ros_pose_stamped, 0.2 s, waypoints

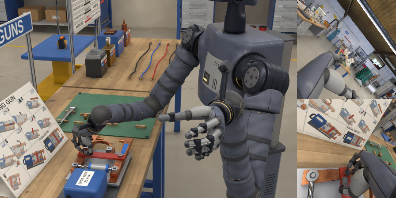R 551 -203 55, -1 0 -100, 48 -88 0, 16, tips 18 26 106, 17 68 108, 7 44 69, -10 41 61, -22 40 55. L 462 489 501, 100 7 4, 8 -99 -11, 96, tips 15 12 123, 21 -106 124, 4 -106 125, -13 -107 122, -28 -104 102. Base. Camera 737 1124 872, -30 -86 -41, -94 33 -1
right_pose: {position: {x: 0.5511, y: -0.2029, z: 0.0547}, orientation: {x: 0.969, y: 0.246, z: -0.003, w: 0.001}}
right_gripper: {position: 0.0158}
right_thumb: {thumb_x: 0.0177, thumb_y: 0.0257, thumb_z: 0.1064}
right_index: {index_x: 0.0172, index_y: 0.0685, index_z: 0.1076}
right_middle: {middle_x: 0.0065, middle_y: 0.0445, middle_z: 0.0690}
right_ring: {ring_x: -0.0097, ring_y: 0.0405, ring_z: 0.0610}
right_little: {little_x: -0.0216, little_y: 0.0396, little_z: 0.0554}
left_pose: {position: {x: 0.4617, y: 0.4888, z: 0.5009}, orientation: {x: -0.694, y: 0.011, z: -0.717, w: 0.066}}
left_gripper: {position: 0.0960}
left_thumb: {thumb_x: 0.0150, thumb_y: 0.0120, thumb_z: 0.1231}
left_index: {index_x: 0.0211, index_y: -0.1056, index_z: 0.1242}
left_middle: {middle_x: 0.0040, middle_y: -0.1062, middle_z: 0.1253}
left_ring: {ring_x: -0.0126, ring_y: -0.1069, ring_z: 0.1215}
left_little: {little_x: -0.0282, little_y: -0.1044, little_z: 0.1022}
base: {forward: 0.0000, left: 0.0000, turn_left: 0.000}

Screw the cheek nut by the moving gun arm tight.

right_pose: {position: {x: 0.5519, y: -0.2031, z: 0.0546}, orientation: {x: 0.953, y: 0.304, z: -0.001, w: 0.000}}
right_gripper: {position: 0.0151}
right_thumb: {thumb_x: 0.0177, thumb_y: 0.0257, thumb_z: 0.1063}
right_index: {index_x: 0.0170, index_y: 0.0682, index_z: 0.1074}
right_middle: {middle_x: 0.0065, middle_y: 0.0437, middle_z: 0.0729}
right_ring: {ring_x: -0.0097, ring_y: 0.0403, ring_z: 0.0623}
right_little: {little_x: -0.0214, little_y: 0.0390, little_z: 0.0563}
left_pose: {position: {x: 0.4618, y: 0.4888, z: 0.5008}, orientation: {x: -0.694, y: 0.011, z: -0.717, w: 0.066}}
base: {forward: -0.0001, left: 0.0000, turn_left: -0.001}
